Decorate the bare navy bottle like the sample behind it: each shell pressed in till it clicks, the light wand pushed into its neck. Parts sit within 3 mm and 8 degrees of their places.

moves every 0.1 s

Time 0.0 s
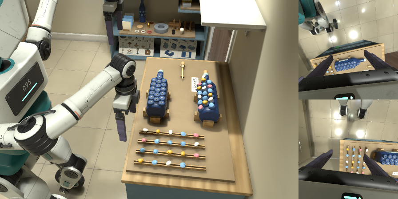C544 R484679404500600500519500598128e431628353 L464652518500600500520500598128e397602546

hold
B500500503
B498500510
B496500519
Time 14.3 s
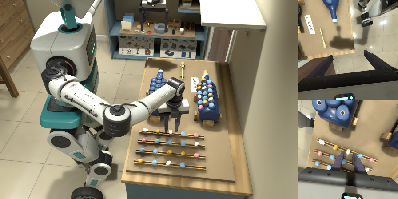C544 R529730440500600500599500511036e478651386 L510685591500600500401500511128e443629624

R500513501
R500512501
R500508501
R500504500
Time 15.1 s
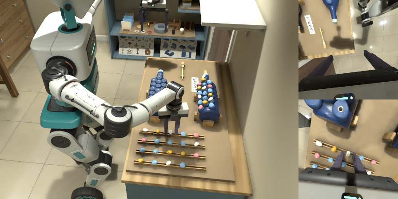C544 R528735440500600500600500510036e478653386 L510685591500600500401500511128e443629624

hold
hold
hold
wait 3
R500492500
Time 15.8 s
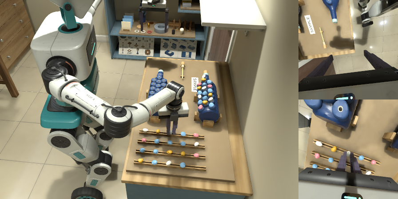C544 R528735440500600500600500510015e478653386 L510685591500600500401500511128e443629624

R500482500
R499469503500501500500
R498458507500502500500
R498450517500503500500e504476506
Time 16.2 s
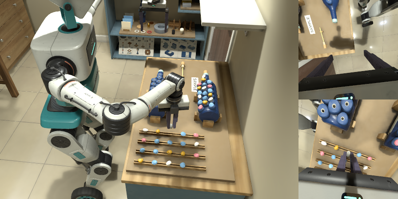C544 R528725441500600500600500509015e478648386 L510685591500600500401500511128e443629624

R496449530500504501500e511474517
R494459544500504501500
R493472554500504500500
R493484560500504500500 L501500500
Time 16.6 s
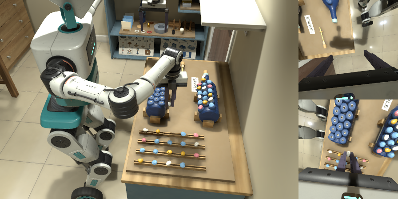C544 R526704460500600500600500502015e484639397 L510685592500600500401500511128e443629624

R492494563500505500500
R492499565501505500500
R491501565501504500500
R491501564501504500500
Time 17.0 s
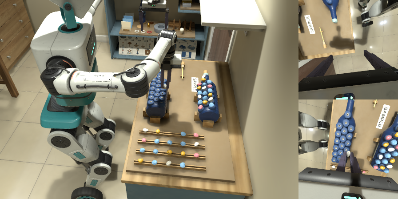C544 R521702488499600499600501495015e492637420 L510685592500600500401500511128e443629624

R492500563501504499500
R493500559501503499500
R493502552501503499500
R495507537
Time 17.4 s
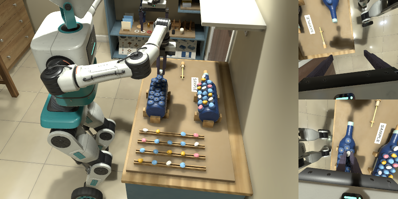C544 R518702514500600500599500489015e493638444 L510685592500600500401500511128e443629624

R498511522
R500510510
R500506503
hold
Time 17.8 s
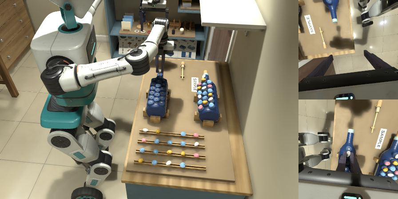C544 R517706521500600500599500489015e492640449 L510685592500600500401500511128e443629624

R500501499
hold
hold
R501503506
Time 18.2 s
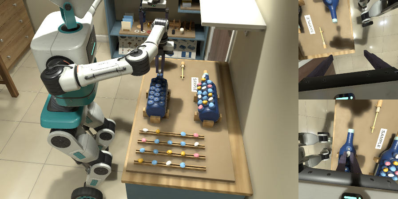C544 R517707521500600500599500489015e492640449 L510685592500600500401500511128e443629624

R502506511
R501507508
R501507502
R500506500500500500500
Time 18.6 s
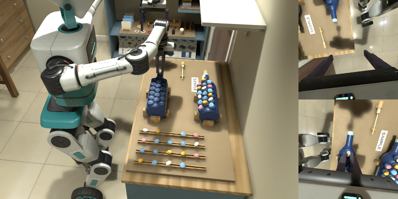C544 R517710523500600500599500489015e492642452 L510685592500600500401500511128e443629624

R500506500
R500508499
R500510497
R500508497
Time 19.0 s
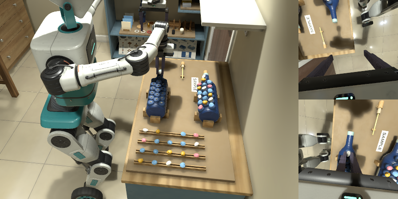C544 R517711524500600501599500489015e492643452 L510685592500600500401500511128e443629624

hold
R499508497
hold
R500507497
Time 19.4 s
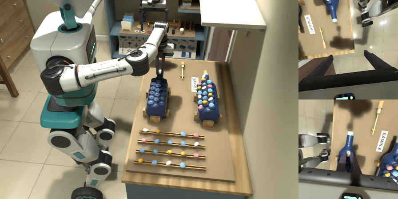C544 R517712524501600501599499489015e492643452 L510685592500600500401500511128e443629624

R500504498
R500501499498500501510
R500500499499500500505
hold
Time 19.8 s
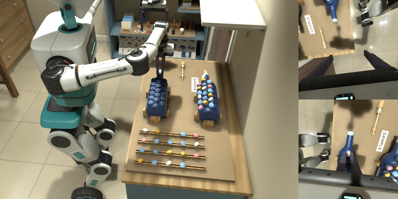C544 R517712524500600501599500489015e492643452 L510685592500600500401500511128e443629624

hold
R500500500
hold
hold
hold
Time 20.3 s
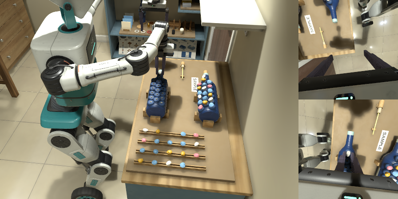C544 R517712523500600500599500489020e492643452 L510685592500600500401500511128e443629624

R500492499
R499485495
R499484481
R498487465500500500516e504488463
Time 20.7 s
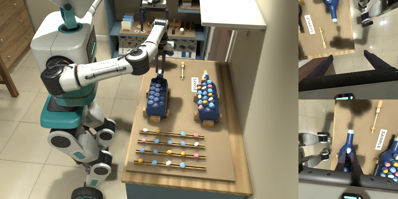C544 R517707520501600500599499489020e493640448 L510685592500600500401500511128e443629624

R497493450
R496498440
R496500436
R496501436
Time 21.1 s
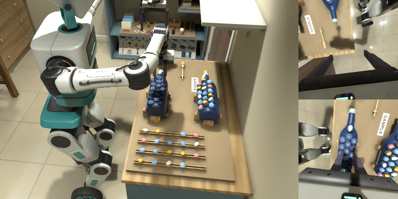C544 R516705495501600501599499489036e493637422 L510685592500600500401500511128e443629624

R496501437
R496501436
R496503436
R496508437
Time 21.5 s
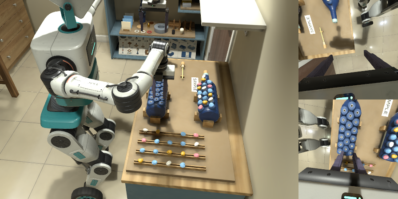C544 R515705470501600501599499489036e484639397 L510685592500600500401500511128e443629624

R497519442e472510457
R497530449499500501500e475512467
R498538463
R499541478
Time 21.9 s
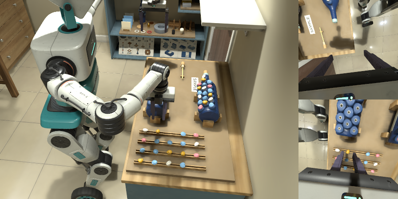C544 R513717444500600501599500489036e473645381 L510685591500600500401500511128e443629624

R500535490
R500525497
R500515499
R500508500
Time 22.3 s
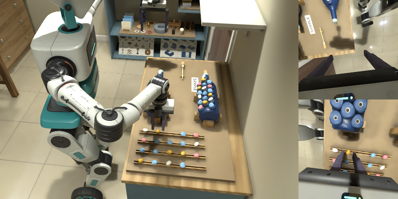C544 R513729442500600500599500489036e472650380 L510685592500600500401500511128e443629624

R500503500
hold
hold
R500507500
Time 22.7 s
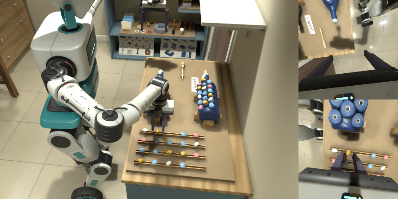C544 R513730442500600500599500489036e472650380 L510685592500600500401500511128e443629624

R500513500
R500512501
R501507501
hold
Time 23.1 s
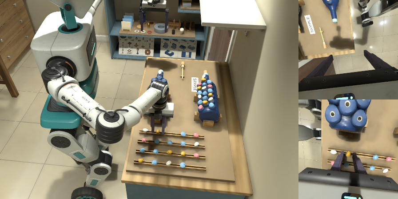C544 R513735442500600500599500489036e473652380 L510685592500600500401500511128e443629624

hold
R500500500500500500464
hold
hold
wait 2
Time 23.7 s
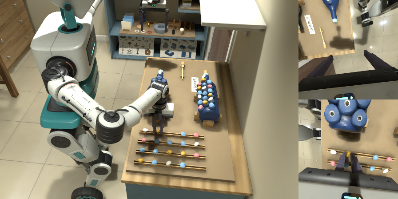C544 R513735442500600500599500489018e473652380 L510685592500600500401500511128e443629624

hold
hold
hold
R500493500
R500484500
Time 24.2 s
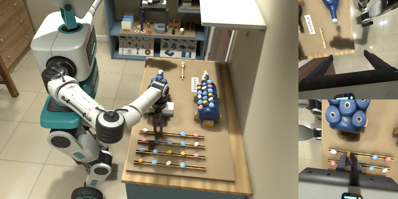C544 R513733442500600500599500489018e473652380 L510685592500600500401500511128e443629624

R500473501
R500463504e501482501 Le500499500
R500454512
R501451522
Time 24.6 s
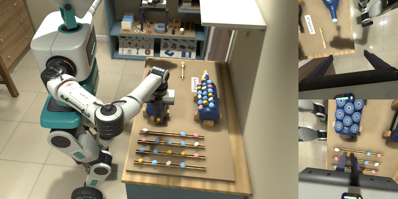C544 R513715446501600500599499489018e473645381 L510685591500600500401500511128e443629624

R502458534
R502468544
R503480551
R503490556e525489545
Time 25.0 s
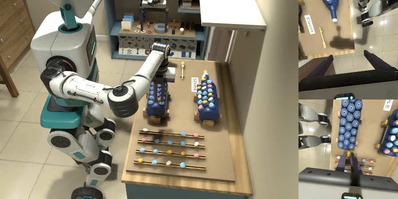C544 R514703466500600499599500489018e483638395 L510685592500600500401500511128e443629624

R503496557
R503499557
R503500557
R503500557
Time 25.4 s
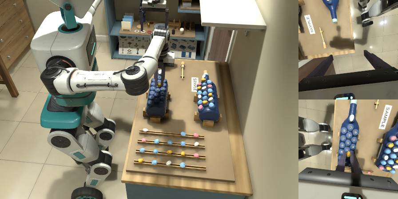C544 R515702488499600499599500489018e491636418 L510685592500600500401500511128e443629624

R503501553
R503501546
R502503535
R502505524
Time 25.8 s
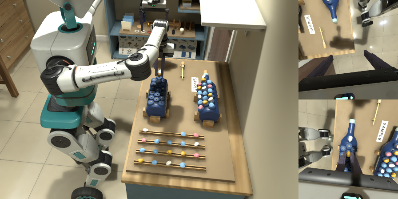C544 R516703510500600499599500489018e493637438 L510685592500600500401500511128e443629624

R502505512
R501504503
hold
hold
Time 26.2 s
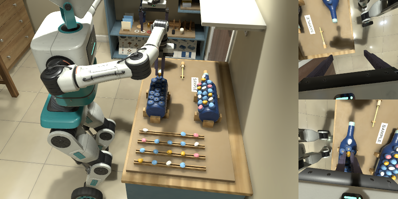C544 R516704512500600500599500489018e493638440 L510685591500600500401500511128e443629624

hold
R500504506
R501507511
R501508508
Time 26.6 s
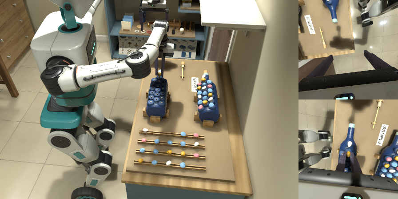C544 R516706514500600500599500489018e493639443 L510685592500600500401500511128e443629624

R501506502
R501506500
R500507500
R500509500
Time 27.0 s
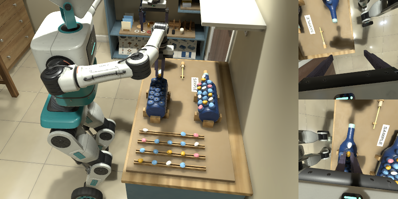C544 R516709515500600500599500489018e493640443 L510685592500600500401500511128e443629624

R500509499
R500508499
hold
hold
R500504499
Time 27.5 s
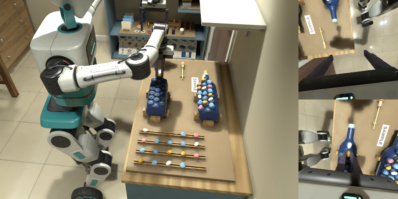C544 R516709515501600500599499489018e493640443 L510685591500600500401500511128e443629624

R500501499499500501510
R500500499499500501505
L500499500
hold
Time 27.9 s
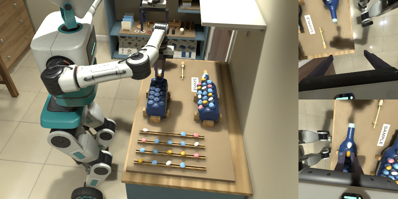C544 R516709515500600500599500489023e493640444 L510685592500600500401500511128e443629624

hold
R500500500
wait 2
R500493497
R499487492
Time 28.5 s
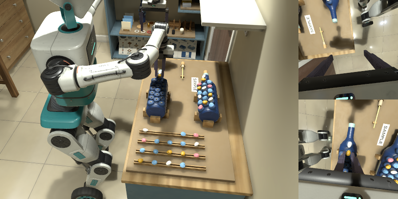C544 R516707514500600500599500489023e493640443 L510685592500600500401500511128e443629624

R495488478501498500500
R490493462500497500514
R488497448500496500500
R486500440500495500500
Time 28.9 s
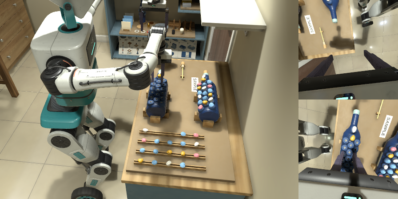C544 R512705496501600500600499494037e493637426 L510685592500600500401500511128e443629624

R485501437500495501500e486499438
R484501437499495501500e481499442
R484503437499495501500e476503444
R485506437499495501500e470504444
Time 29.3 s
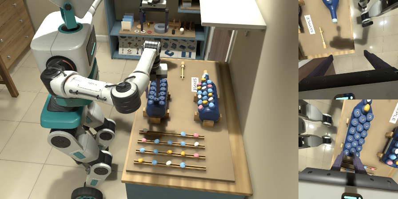C544 R507705471501600501600499501037e485638399 L510685592500600500401500511128e443629624

R485509438499494501500
R486512439499494501500
R486520440499495501500
R486526444499496501500
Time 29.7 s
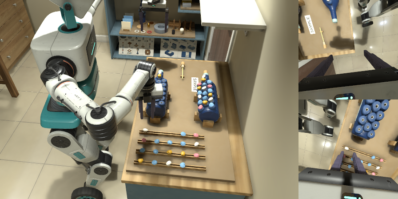C544 R501711444500600500600500509037e468643376 L510685592500600500401500511128e443629624

R489532457499496500500
R493536470499497500500
R497532484
R499524494500499500500
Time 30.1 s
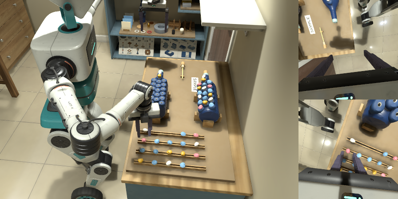C544 R497727430500600500599500514037e456649367 L510685592500600500401500511128e443629624

R500515498
R500508499
hold
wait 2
R500500500
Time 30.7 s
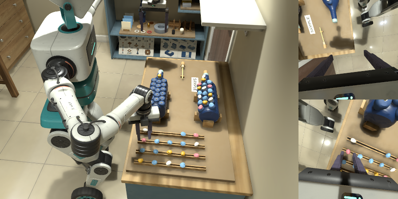C544 R497730429500600500599500514037e456651367 L510685592500600500401500511128e443629624

R500501500
R500509500500495500500
R500516500500491500500e503502502
R500514500
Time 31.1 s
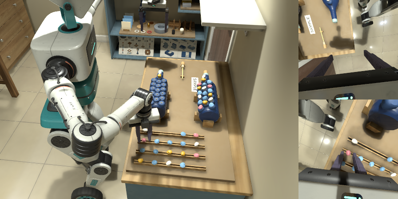C544 R497734429500600500598500521037e457652367 L510685592500600500401500511128e443629624

R500509500500498500500
hold
hold
R500500501500500500464
